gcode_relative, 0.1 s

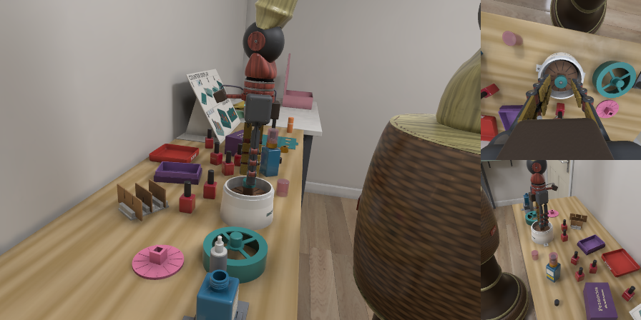R 434 83 116, 1 1 -100, -59 81 0, 46. Base. Camera 94 646 382, 52 -78 -34, -82 -57 7

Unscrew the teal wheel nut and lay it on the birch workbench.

G91 G1 X0.0 Y0.2 Z-2.7
